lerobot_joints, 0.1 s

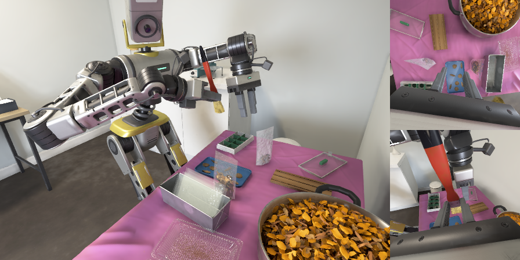R joints 63 55 -51 114 114 -48 -49, 442 -68 320, 21 91 -36, 95 -11 29, 25. L joints 104 20 -91 88 89 -85 60, 510 32 259, 28 -6 -96, -16 -99 1, 38. Torso joints 353. Base. Camera 845 -591 520, -62 66 -42, 74 67 -4
{"right_j1.pos": 62.9, "right_j2.pos": 55.5, "right_j3.pos": -50.6, "right_j4.pos": 114.5, "right_j5.pos": 113.6, "right_j6.pos": -48.2, "right_j7.pos": -49.2, "right_grip.pos": 23, "left_j1.pos": 104.1, "left_j2.pos": 19.8, "left_j3.pos": -91.4, "left_j4.pos": 88.0, "left_j5.pos": 89.2, "left_j6.pos": -84.8, "left_j7.pos": 59.6, "left_grip.pos": 35, "t1.pos": 352.5, "forward.pos": 0.0, "left.pos": 0.0, "turn_left.pos": 0.0}

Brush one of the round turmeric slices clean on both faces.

{"right_j1.pos": 60.1, "right_j2.pos": 56.4, "right_j3.pos": -43.8, "right_j4.pos": 107.7, "right_j5.pos": 132.9, "right_j6.pos": -53.0, "right_j7.pos": -47.1, "right_grip.pos": 14, "left_j1.pos": 102.0, "left_j2.pos": 19.5, "left_j3.pos": -94.3, "left_j4.pos": 93.5, "left_j5.pos": 89.8, "left_j6.pos": -83.1, "left_j7.pos": 66.2, "left_grip.pos": 35, "t1.pos": 352.1, "forward.pos": 0.1, "left.pos": 0.0, "turn_left.pos": 0.0}
